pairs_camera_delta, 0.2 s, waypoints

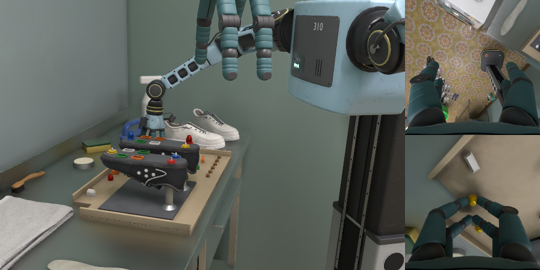R -185 54 1492, -10 97 23, 63 24 -74, 12, tips 18 -14 131, 19 14 131, -19 6 128, -19 -6 128. L 31 -88 481, -3 96 28, -23 -28 93, 112, tips 19 66 131, 19 -66 131, -19 -66 131, -19 66 131. Base. Camera 1413, 3 -96 -28

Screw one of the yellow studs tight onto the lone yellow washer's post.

R: position x=-1 y=-21 z=-12 rotation rx=+0.0 ry=-0.9 rz=-0.3 grip=-11 thumb thumb_x=+0 thumb_y=+8 thumb_z=-3 index index_x=+0 index_y=-14 index_z=-6 middle middle_x=+0 middle_y=-4 middle_z=-2 ring ring_x=+0 ring_y=+4 ring_z=-2 | L: position x=+0 y=+0 z=+0 | base forward=+0 left=+0 turn_left=+0.0
